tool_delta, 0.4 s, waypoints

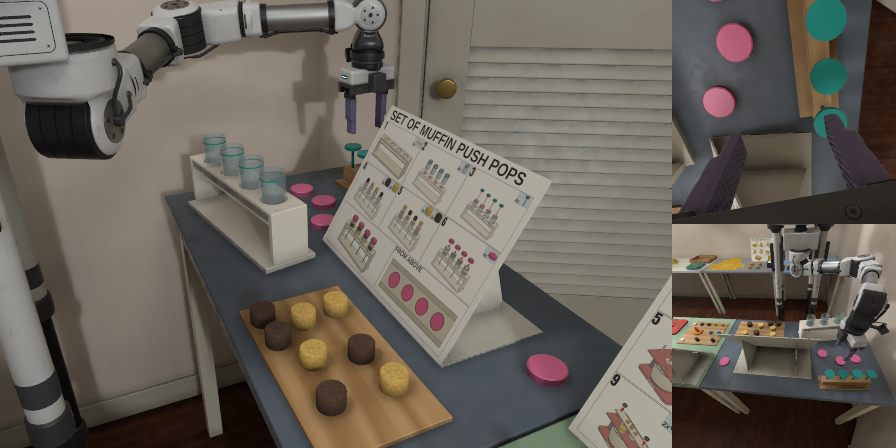R 63 351 1166, 0 100 -1, 82 0 57, 64. Base. Camera 550, 0 45 89, 100 0 0

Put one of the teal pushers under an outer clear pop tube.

R514553563499501500500 B500500500
